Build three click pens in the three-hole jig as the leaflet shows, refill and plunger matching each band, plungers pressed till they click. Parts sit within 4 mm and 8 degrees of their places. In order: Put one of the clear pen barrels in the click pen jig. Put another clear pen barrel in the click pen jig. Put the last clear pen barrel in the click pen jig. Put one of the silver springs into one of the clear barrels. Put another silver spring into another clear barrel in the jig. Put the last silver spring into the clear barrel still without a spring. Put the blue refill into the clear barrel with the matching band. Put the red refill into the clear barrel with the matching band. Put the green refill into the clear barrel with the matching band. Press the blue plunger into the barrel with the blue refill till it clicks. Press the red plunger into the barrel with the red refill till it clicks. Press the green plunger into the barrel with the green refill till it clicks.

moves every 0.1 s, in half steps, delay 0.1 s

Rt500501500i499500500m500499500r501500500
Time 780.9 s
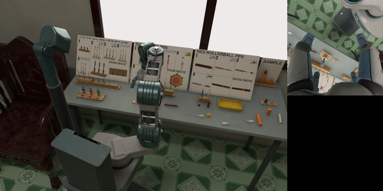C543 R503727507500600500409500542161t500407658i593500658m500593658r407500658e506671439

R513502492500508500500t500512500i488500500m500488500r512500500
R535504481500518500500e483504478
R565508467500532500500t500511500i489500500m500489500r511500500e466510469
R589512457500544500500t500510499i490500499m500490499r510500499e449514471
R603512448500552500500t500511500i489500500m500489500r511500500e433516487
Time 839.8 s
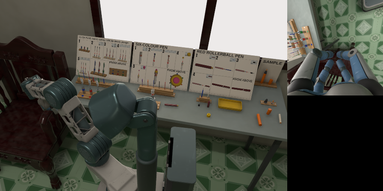C543 R377745491508593536411523461021t500480657i520500658m500519657r480500658e421659424

R460498435467546519500
R464500440468544514500
R469500446472540512500
R476498461479530509500
R485498477484518506500
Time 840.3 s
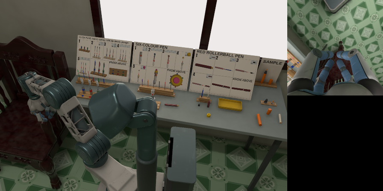C543 R367745472502600506400502500021t500480657i520500658m500519657r480500658e419660425

R493500490
hold
R500498500
hold
hold
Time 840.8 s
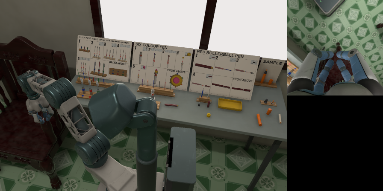C543 R366745470500600500400500505021t500480657i520500658m500519657r480500658e419660426

hold
B502500498
B507500491
B514500481
R499502502500502500500 B521499470
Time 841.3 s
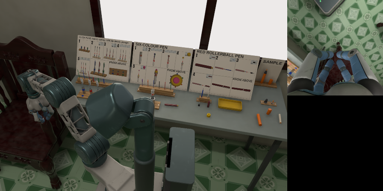C543 R365745472500600500400500506021t500480657i520500658m500519657r480500658e419660427

B528499460
R500500503 B534499453
B539498446
B544497437
R502502504 B549497432
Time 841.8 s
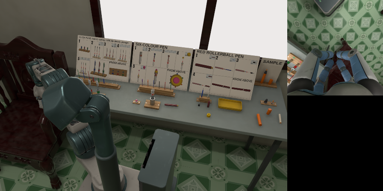C543 R367745498500600500403500525021t500480657i520500658m500519657r480500658e412660442

B552497430
B554496426
B555496423
B555496424
B555496425
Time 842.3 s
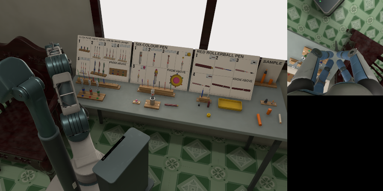C543 R379745538500600500415500552021t500480657i520500658m500519657r480500658e406660471

B554496426
B551496430
B547497435
R501498498 B543497442
B538498448
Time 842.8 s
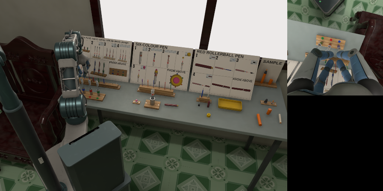C543 R400745571500600500432500573021t500480657i520500658m500519657r480500658e407660499

B532498456
B526498465
R500498497 B520499474
B512499485
R496500499
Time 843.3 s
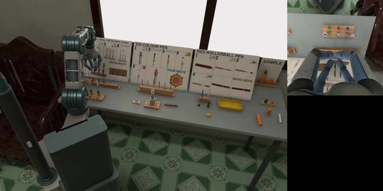C543 R414745586500600500443500582021t500480657i520500658m500519657r480500658e412660515

hold
R498498499
hold
R500500500
hold
